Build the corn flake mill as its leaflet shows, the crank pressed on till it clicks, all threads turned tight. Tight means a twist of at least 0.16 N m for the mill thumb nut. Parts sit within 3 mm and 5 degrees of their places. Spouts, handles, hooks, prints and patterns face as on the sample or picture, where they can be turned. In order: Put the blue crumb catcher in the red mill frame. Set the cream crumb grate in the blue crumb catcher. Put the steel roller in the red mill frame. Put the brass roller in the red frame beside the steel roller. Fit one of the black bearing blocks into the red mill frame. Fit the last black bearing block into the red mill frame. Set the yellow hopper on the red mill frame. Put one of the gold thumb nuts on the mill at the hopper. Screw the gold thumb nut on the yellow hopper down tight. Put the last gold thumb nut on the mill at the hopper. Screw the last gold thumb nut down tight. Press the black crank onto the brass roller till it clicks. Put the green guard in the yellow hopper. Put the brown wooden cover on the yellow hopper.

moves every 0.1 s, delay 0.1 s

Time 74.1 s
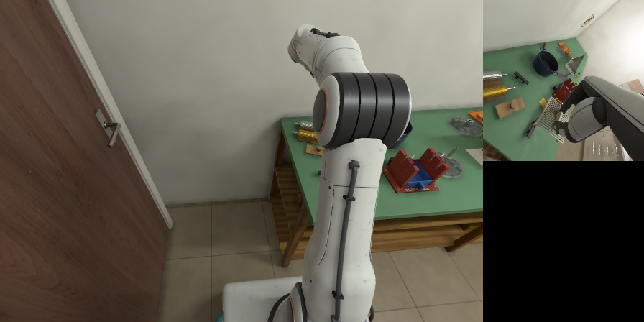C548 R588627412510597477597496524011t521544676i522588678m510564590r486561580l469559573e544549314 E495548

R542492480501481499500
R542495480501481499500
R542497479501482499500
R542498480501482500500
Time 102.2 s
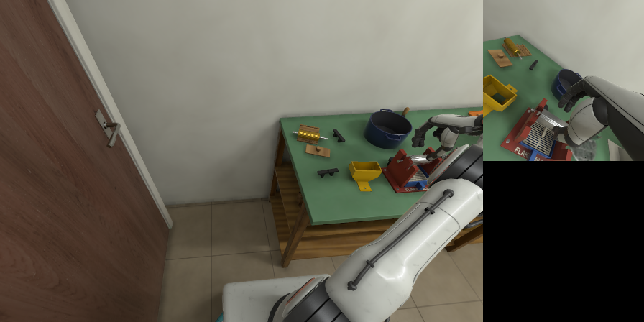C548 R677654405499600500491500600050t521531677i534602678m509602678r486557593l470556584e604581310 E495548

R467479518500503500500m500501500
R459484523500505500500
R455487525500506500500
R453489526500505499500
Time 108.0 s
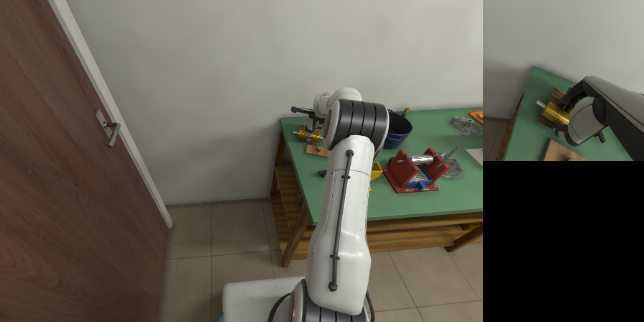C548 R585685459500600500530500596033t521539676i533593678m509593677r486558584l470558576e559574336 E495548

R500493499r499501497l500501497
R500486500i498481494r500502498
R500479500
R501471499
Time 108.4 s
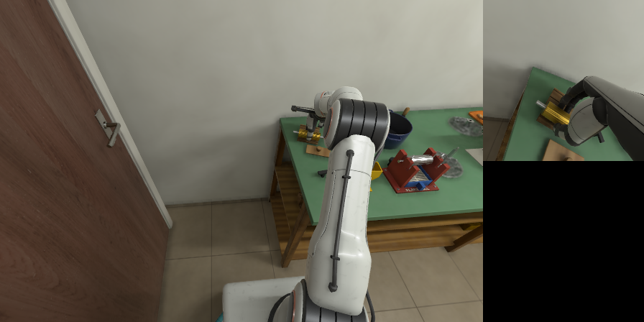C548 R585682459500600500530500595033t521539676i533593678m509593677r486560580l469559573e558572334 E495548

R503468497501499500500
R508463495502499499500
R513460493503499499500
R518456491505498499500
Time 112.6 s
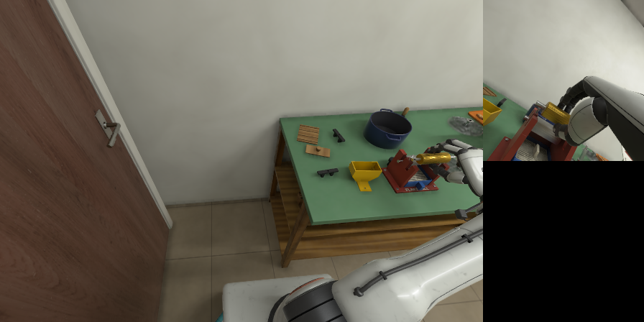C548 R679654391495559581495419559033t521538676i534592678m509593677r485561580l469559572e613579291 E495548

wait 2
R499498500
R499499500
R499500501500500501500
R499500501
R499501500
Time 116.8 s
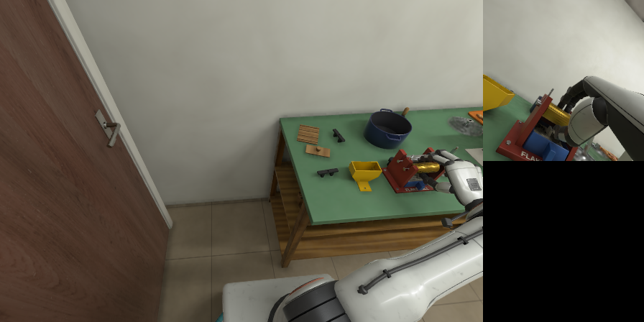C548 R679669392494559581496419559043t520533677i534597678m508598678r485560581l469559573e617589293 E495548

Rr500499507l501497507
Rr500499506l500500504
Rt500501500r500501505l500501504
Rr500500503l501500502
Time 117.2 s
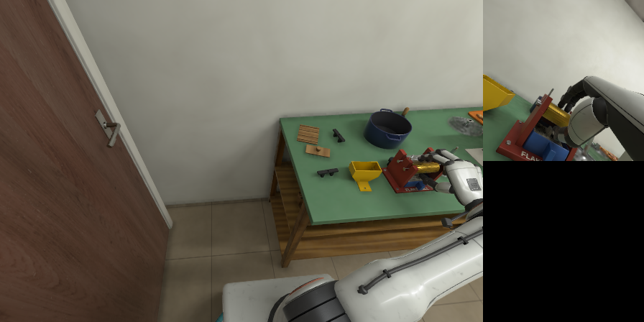C548 R679669392494559581496419559047t521532677i534600678m508600678r486557590l469556581e617589293 E495548

Rr500500503l501499503
Rl501499501
R499499499
R499498497
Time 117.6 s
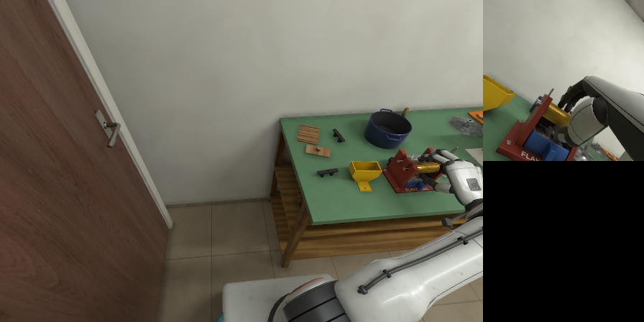C548 R679669392494559581496419559046t521533677i534600678m508600678r486557594l470556584e617589293 E495548

R500495494
R500492490
R500488487l500500501
R500482484
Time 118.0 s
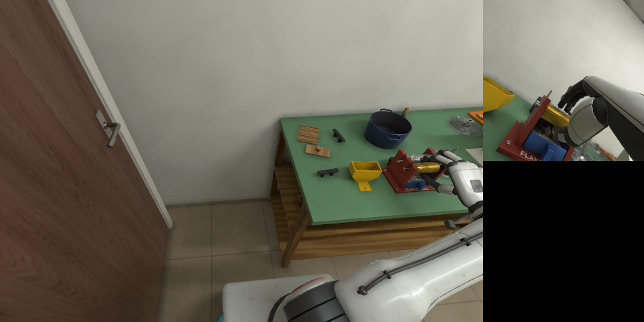C548 R679667389494559581496419559046t521533677i534600678m508600678r486557594l470555584e617587292 E495548

R500479486
R500476489
R499479493500499501500
R499485496
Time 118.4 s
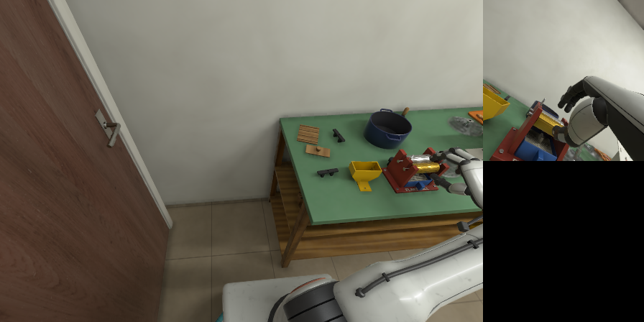C548 R680657383494559581496419559046t521533677i534600678m508600678r486557594l470555585e615580288 E495548

R499492499
R499497500
hold
hold
hold
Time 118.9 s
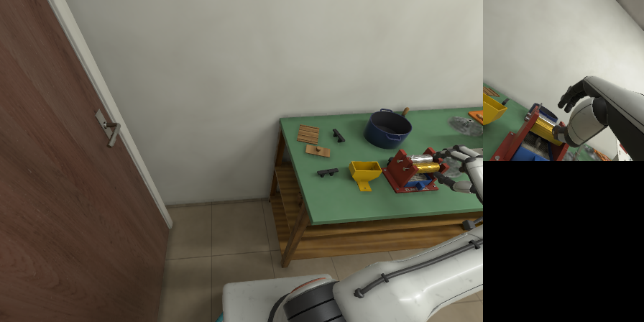C548 R680655383494559581496419558046t521533677i534600678m508600678r486557594l470555585e614579287 E495548

hold
Rt500498501i500503501m500499499
Rt500487502i498516503m499484489
Rt500470502i495528502m499469467
Rt500461499i490538498m500468447
Rt501469498i492531496m499480445
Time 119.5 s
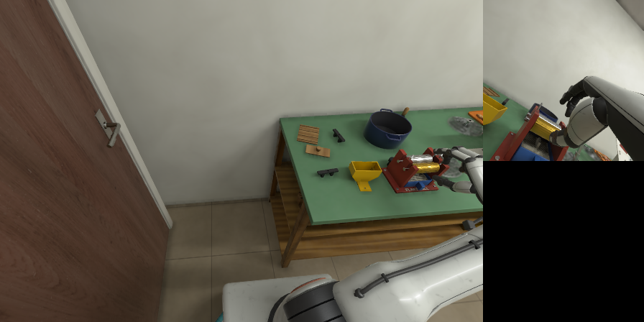C548 R680655383494559581496419558066t521511679i530623681m508574653r486557594l470555585e614579287 E495548

Rt501480496m501494465
Rt500491498i497507498m501497489
Rm501499495
Rt500502501i499500500
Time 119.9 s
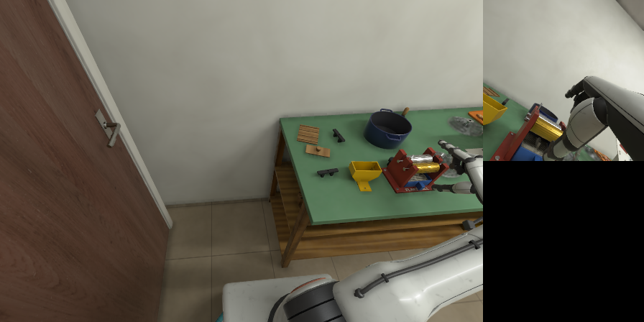C548 R680655383494559581496419558099t521485675i523648676m508561610r486557594l470555585e614579287 E495548

R497499500t500512501i499495501
R495499501499500500500i499490501
R490500502497500499500t500512501i499489501
R484502504495499499500i500488500
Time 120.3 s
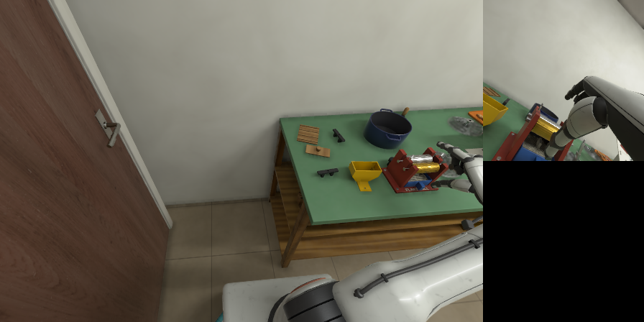C548 R678655383494559580496420559085t521494676i521639678m509561606r486557594l470555585e614578287 E495548

R478503505493499499500i500487500
R475503506492499499500i500488500
R473503507492499500500t500501498i500487500
R473504507491498500500t500507499i500487500
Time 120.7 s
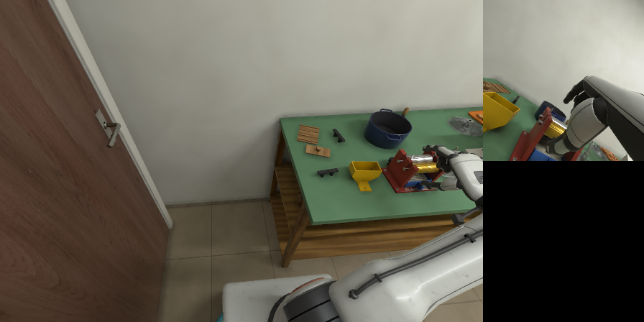C548 R669657386494567574494426567071t521500677i521624678m509561606r486557594l470555585e609571289 E495548

R474504507491498499500t500509499i500488500
R473503507492499499500t500510500i500488500
R473503507492499499500t500512500i500488500
R474501507492498499500t500512500i500488500
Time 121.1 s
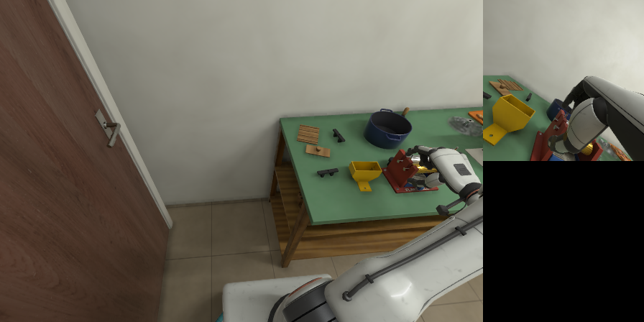C548 R658660388493576564493435576052t521511677i521607678m509561606r486557594l470555585e601563290 E495548

R474500507492498499500t500511500i500495500
R473499507491499499500t500511500i500495500
R473499507491499499500t500511500
R473498507492499499500t500511500
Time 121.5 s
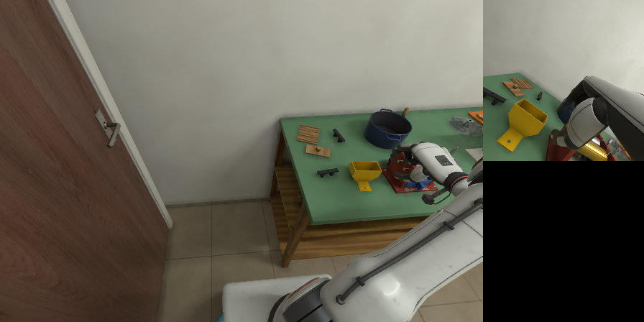C548 R645661391494585553490447584031t521528677i522598678m509561606r486557594l470555585e591555292 E495548

R472498507492498499500t500504499i500494499m500501499r500500499l501500499
R472497507492498499500t501514497i502483496m500500496r500500496l501501497
R474497507492499499500t500503500i500501500m500501500r500499500l501500500
R474498507492499499500t500508499i500496499m500500499r500500499l500500499
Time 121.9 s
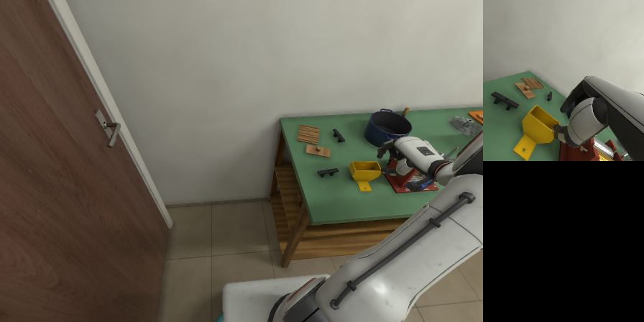C548 R635661393494590543488456589014t522539675i523587676m509562603r486557592l470556583e585551293 E495548

R473498507492499499500t499496502i498510502m500500503r500500502l500499502
R472498507492499499500i499505501l500500501
R472499507492498498500
R473500507492498498500
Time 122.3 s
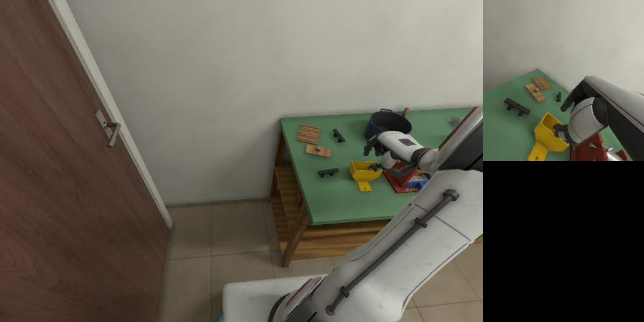C548 R623661396495595532486468594021t521537677i522596678m509562606r486557594l470555585e576546293 E495548

R473501507492499499500
R474503507492499499500
R474506507492499498500
R473508507492499498500
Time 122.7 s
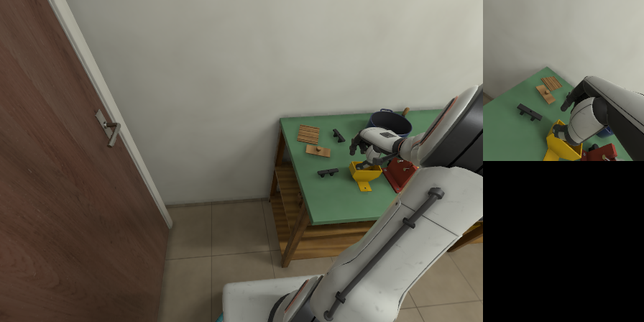C548 R612663399497598519484481597022t521536677i522596678m509562606r486557594l470556585e570544294 E495548

R473511507492498499500
R474515507493498499500
R475518507493499499500
R478517506494499498500
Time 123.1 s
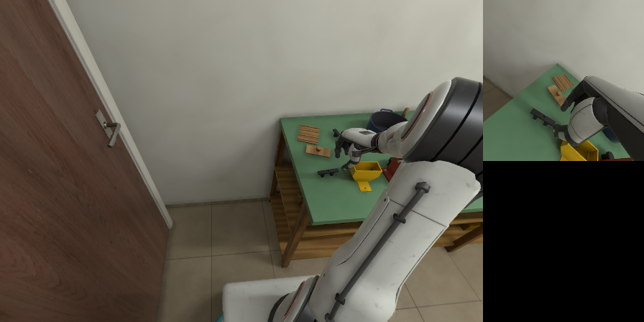C548 R599670402499600506481494598022t521536677i522596678m509562606r486557594l470556585e565544299 E495548

R483514504495499499500
R489509502497500499500
R494504501499500500500
R497501499
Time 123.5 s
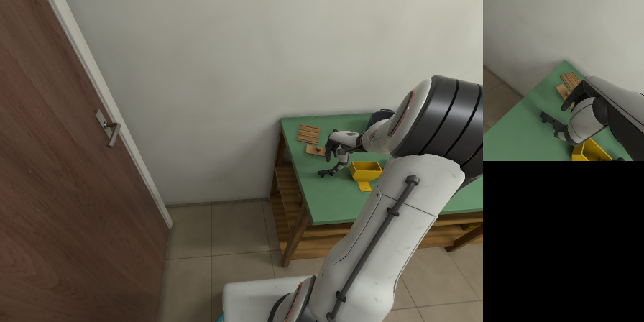C548 R594674403500600500481500598022t521536677i522596678m509562606r486557594l470556585e564545302 E495548

hold
hold
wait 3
R501500499
hold
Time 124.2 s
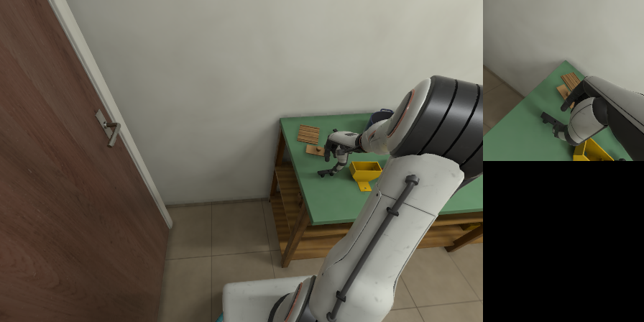C548 R594675403500600500481500598022t521536677i522596678m509562606r486557594l470556585e564546302 E495548

hold
hold
R500500499
R500503498
R500507498500500499500
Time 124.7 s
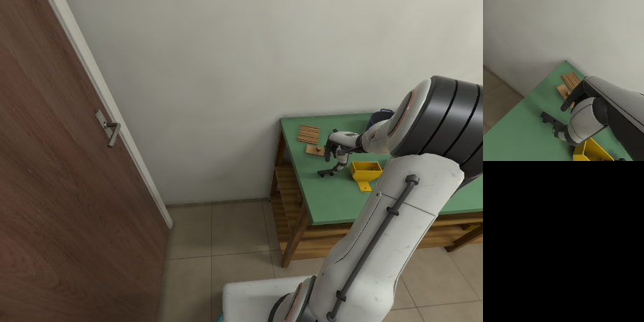C548 R594675403500600500481500598022t521536677i522596678m509562606r486557594l470556585e565546303 E495548

R500510498
R500511498
R500513499500500500500
R500512499
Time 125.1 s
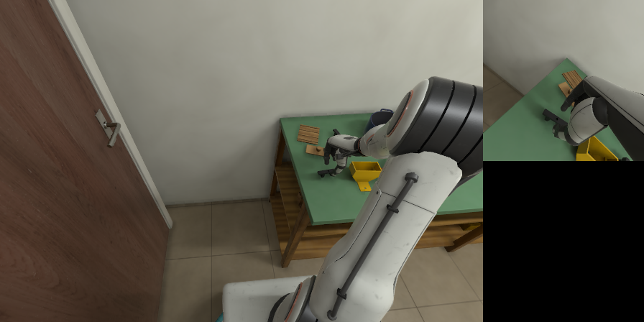C548 R595680402500600500481500598022t521536677i522596678m509562606r486557594l470556585e566548305 E495548

R500510499t500505500i499498500
R500506499t500507500i499496500
R500504499t500507500i500495500
R500501499t500506500i500495500
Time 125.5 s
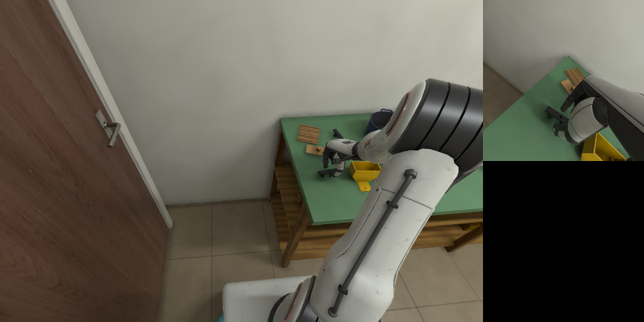C548 R595684402500600500481500598017t521540677i521595678m509561606r486557594l470556585e567549306 E495548

Rt500505500i500495500
Rt500505500i500495500
Rt500505500i501494500
Rt500505500i501494500
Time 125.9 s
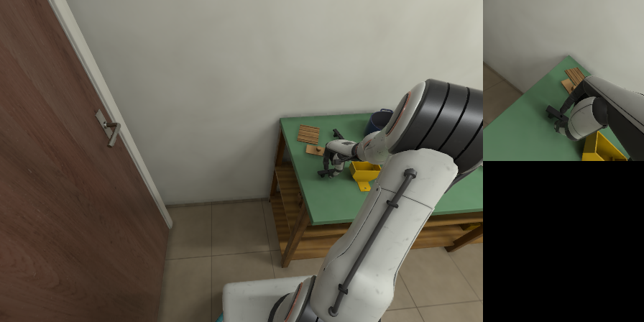C548 R595685402500600500481500598006t521548677i522588678m509561606r486557594l470556585e567549307 E495548

Rt500505500i501494500
Rt500501500i500499500
Rt501507498i501494498m500500498r500500499l500500499
Rt501513495i502488495m500499495r500500496l501500496
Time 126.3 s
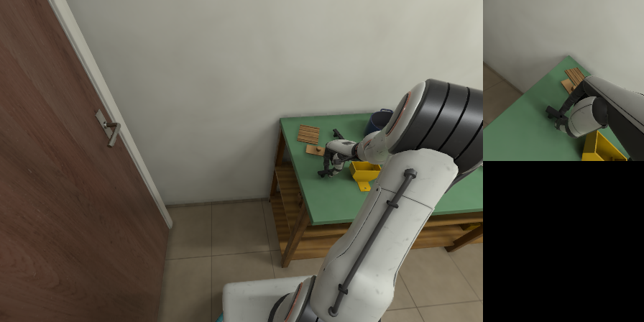C548 R595685402501600500481500598001t521550678i522584679m509562606r486557594l470556585e567549307 E495548

Rt501517494i502484494
Rm500500495r500500496l501501496
Rm500500495r500500496l501501496
Rt502516495r500500496
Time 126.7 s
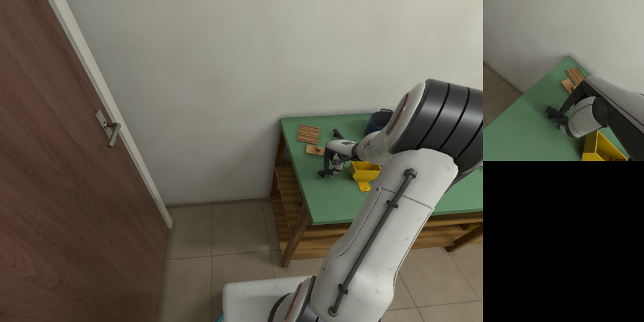C548 R595685402500600500481500598000t521552676i522583678m509561601r486557590l470556581e567549307 E495548

Rm500500496r500501496l500501497
Rm500500496r500501496l500501497
R500496499
R500493499m500500496r500501496l500501497
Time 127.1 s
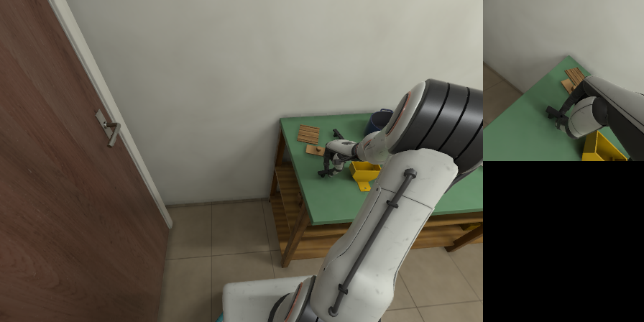C548 R595685402500600500481500598000t521552676i522583678m509562595r486557585l470557576e567549307 E495548

R500487499
R501480499500501500500m500501496r499501497l500501498
R504472499500504500500r499502498
R509465499500507500500
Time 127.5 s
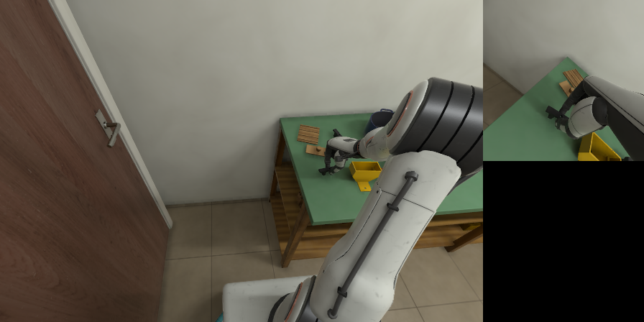C548 R595680402501600500481500598000t521552676i522583678m509562591r486558581l469559573e566547304 E495548

R515461498500510500500m500502499r500502499l500501499
R519460498500514500500
R522463497499516500500
R524468497499517500500
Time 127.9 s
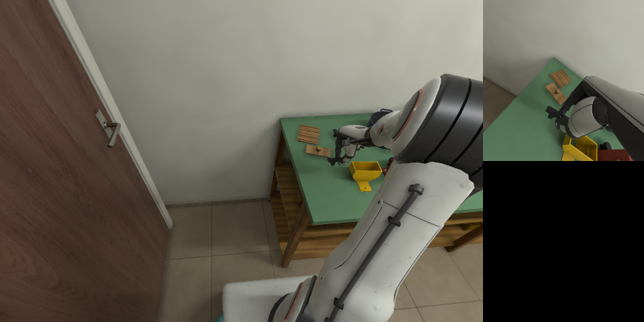C548 R601664402500600501497499600001t521552676i522583678m509564589r486560579l469560572e562542296 E495548

R525476497500518500500
R525483497500518499500
R525489497500518499500
R525494498500518499500
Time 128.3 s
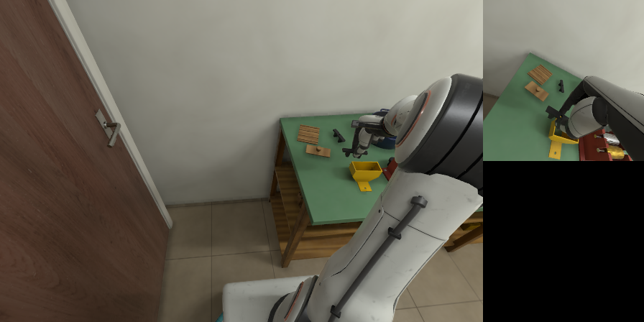C548 R613652401500600501527499596001t521552676i522583678m509564589r486560579l469560572e559539291 E495548

R525497497499518499500
R525499497499518499500
R525499498500518499500
R524500498500518499500
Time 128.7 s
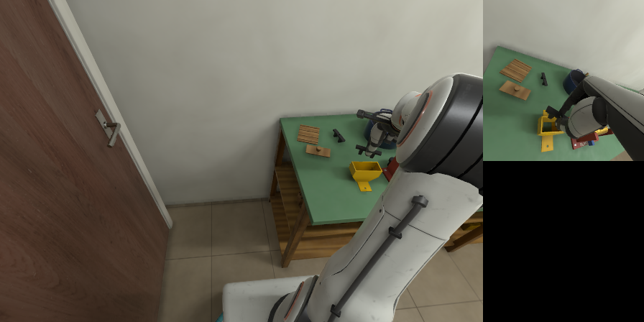C548 R623651400499600500549500587001t521552676i522583678m509564589r486560579l469560572e560540292 E495548

R525500497500518498500
R525501497499518498500
R525500497499518499500
R525500497499518499500
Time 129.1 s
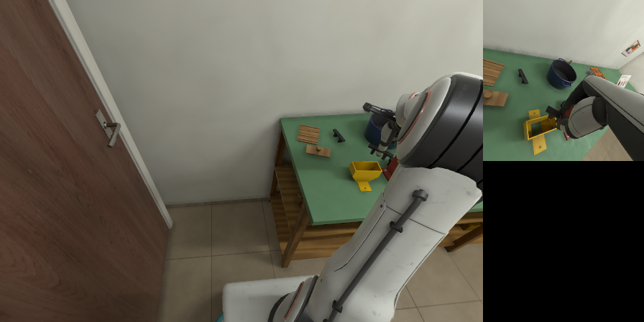C548 R636651399500600501573500568001t521552676i522583678m509564589r486560579l469560572e563542296 E495548

R524500497500518498500
R525499498500518498500
R525497498499518499500
R525495497499518499500
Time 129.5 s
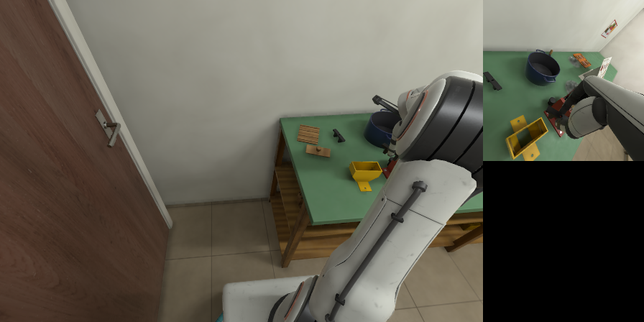C548 R646650398500600501587499549001t521552676i522583678m509564589r486560579l469560572e565544299 E495548

R524493497499518498500
R523492497499518499500
R522494498499516499500
R519498498499514499500
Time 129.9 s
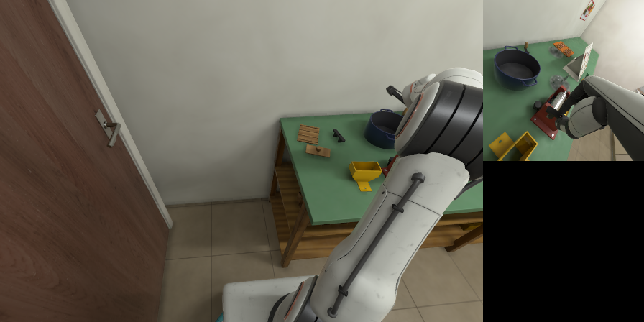C548 R657647397501600501597499523001t521552676i522583678m509564589r486560579l469560572e569548304 E495548

R514504498500510499500
R508508498500506499500
R503509498
R500507499499501500500
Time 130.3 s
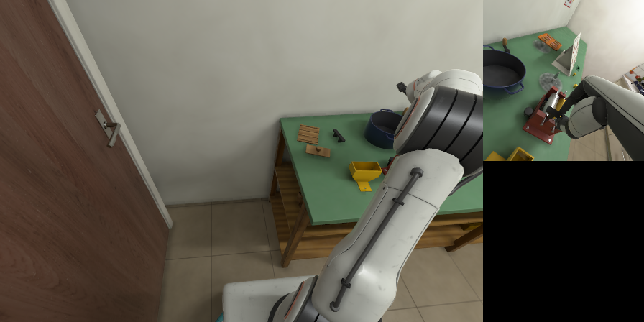C548 R663649397501600501600499507001t521552676i522583678m509564589r486560579l469560572e573553309 E495548

R499503499
R499501499
hold
hold
